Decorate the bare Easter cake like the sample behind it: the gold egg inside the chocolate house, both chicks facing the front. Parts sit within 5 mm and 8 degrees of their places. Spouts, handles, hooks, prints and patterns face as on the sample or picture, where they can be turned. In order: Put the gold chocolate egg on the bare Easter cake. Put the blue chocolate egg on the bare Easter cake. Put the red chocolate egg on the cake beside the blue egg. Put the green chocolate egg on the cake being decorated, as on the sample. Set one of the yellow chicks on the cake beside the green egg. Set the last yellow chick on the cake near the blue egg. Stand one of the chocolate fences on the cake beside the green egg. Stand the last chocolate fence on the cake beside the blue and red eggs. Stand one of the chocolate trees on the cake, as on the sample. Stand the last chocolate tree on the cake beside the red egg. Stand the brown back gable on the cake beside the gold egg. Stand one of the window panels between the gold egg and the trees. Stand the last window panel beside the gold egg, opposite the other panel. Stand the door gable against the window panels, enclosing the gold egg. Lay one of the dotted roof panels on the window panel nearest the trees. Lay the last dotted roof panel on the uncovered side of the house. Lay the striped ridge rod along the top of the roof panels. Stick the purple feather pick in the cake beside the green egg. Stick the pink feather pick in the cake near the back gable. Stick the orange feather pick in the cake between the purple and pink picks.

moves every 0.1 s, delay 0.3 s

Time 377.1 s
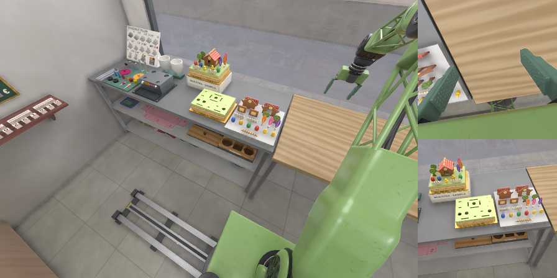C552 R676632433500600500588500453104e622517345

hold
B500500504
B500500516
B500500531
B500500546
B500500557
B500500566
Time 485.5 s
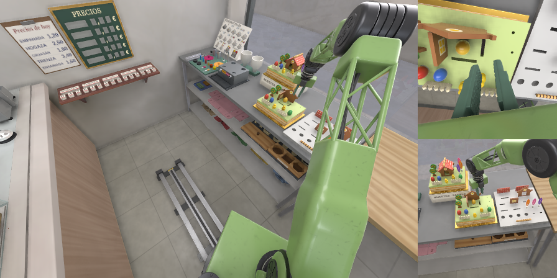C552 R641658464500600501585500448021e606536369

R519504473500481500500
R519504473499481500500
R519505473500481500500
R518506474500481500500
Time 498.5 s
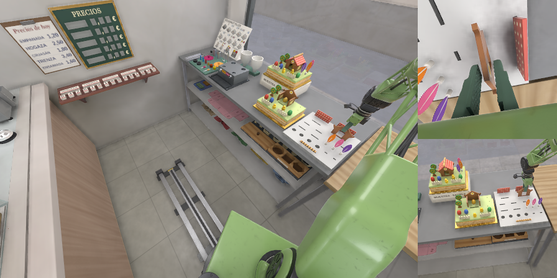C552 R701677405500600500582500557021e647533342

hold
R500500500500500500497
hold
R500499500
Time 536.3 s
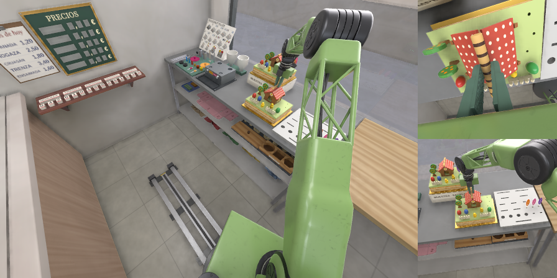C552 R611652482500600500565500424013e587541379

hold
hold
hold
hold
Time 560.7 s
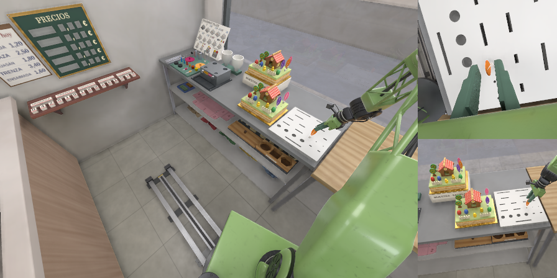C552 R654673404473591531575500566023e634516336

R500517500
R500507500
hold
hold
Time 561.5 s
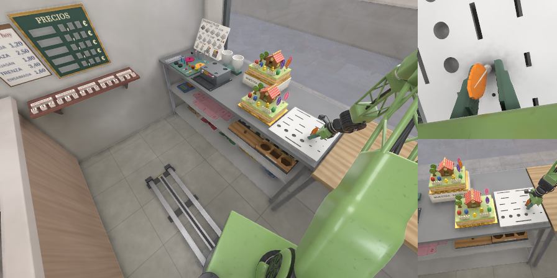C552 R654690404473591531575500566023e640528344

hold
hold
R500499500500500500497
R500494500
R500488500
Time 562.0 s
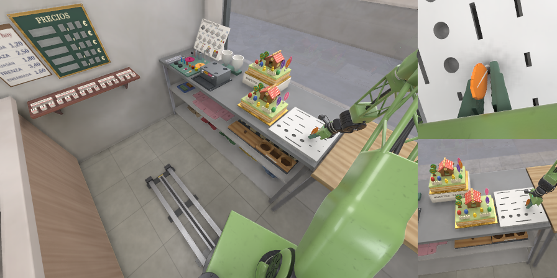C552 R654690404473591531575500566012e640529344

R499481502
R497477505
R492476514
R487477525
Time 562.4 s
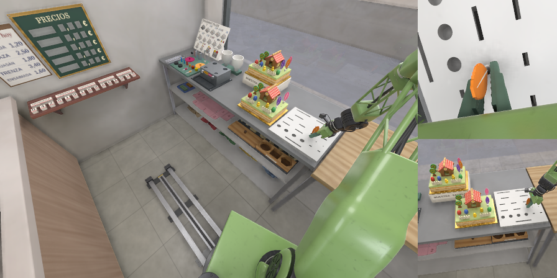C552 R654688404473591531575500566011e639527343

R481479537
R477482544
R474486548500499500500
R474489548
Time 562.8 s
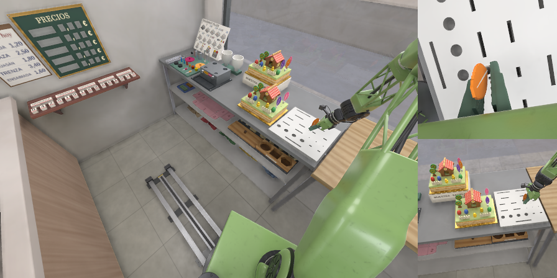C552 R651678410473591531575500566011e633521342

R474491548
R474494549500500500500
R474496549
R474498549
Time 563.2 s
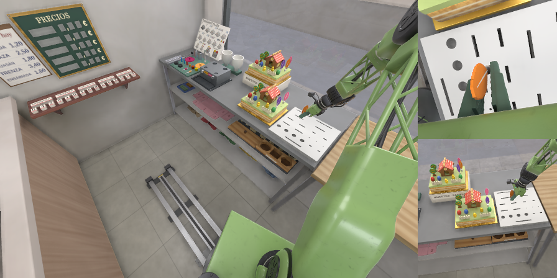C552 R639671432473591530575500567011e622521350

R477501545
R480503539
R485506527
R491507516
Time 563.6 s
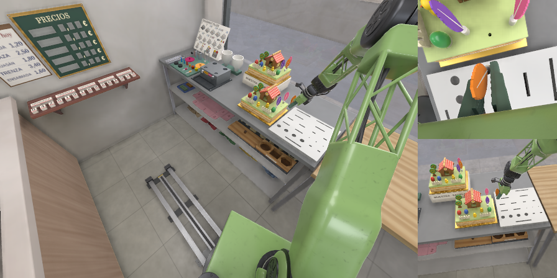C552 R628669453473592530574500567011e613527360

R497504506
hold
R501500500
R500500500
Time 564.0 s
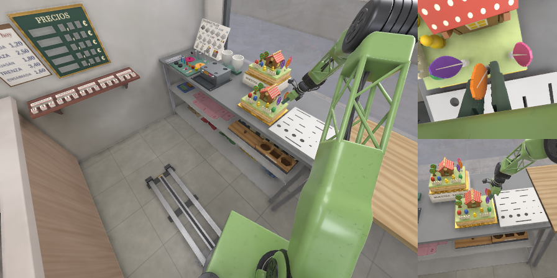C552 R622672463473592530574500567011e608533367

R500501500
R500504500
R500508500
R500509500
R500508500
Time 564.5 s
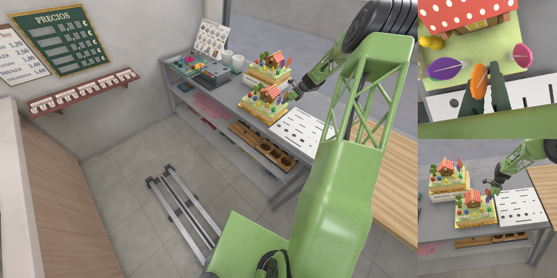C552 R622672463473591530575500567011e608534367

R500508500
R500509500
R500509500
R500508500
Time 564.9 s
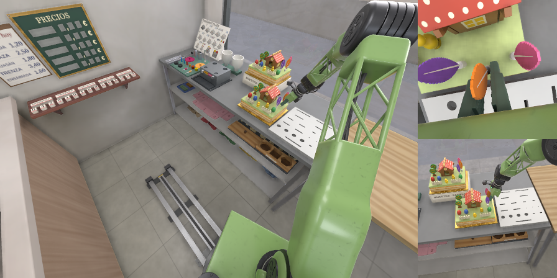C552 R622675463473591530575500567011e609536368

R500506500
hold
hold
R500503500
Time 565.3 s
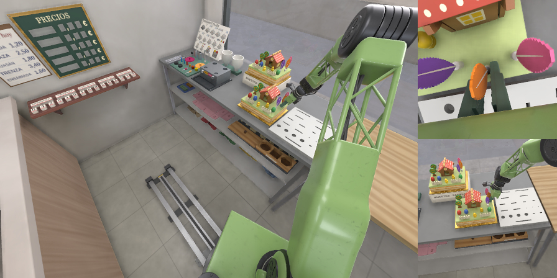C552 R622678463473591530575500567011e609538369

R500501500500499500508
hold
hold
hold
R500498500
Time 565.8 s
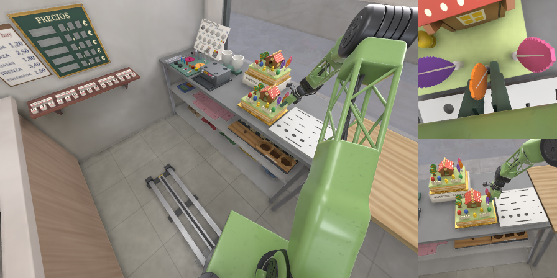C552 R622678463472591531574500567014e609538369

R500494500
R500488500
R500478500
R500467500
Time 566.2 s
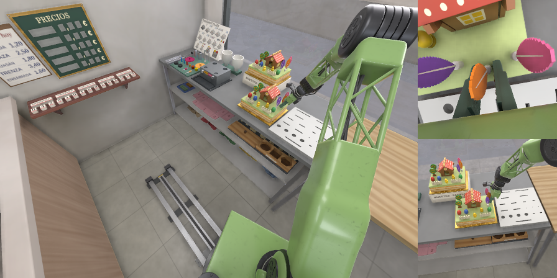C552 R622678463472591530574500567019e609538369

R500457500
R500453500
R499453500
R498458499
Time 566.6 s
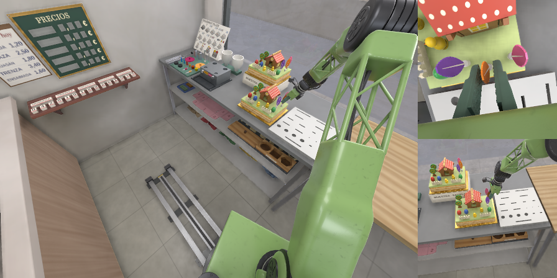C552 R622667463473591530574500567019e608532366

R495469496
R491478493
R485487487
R479493482
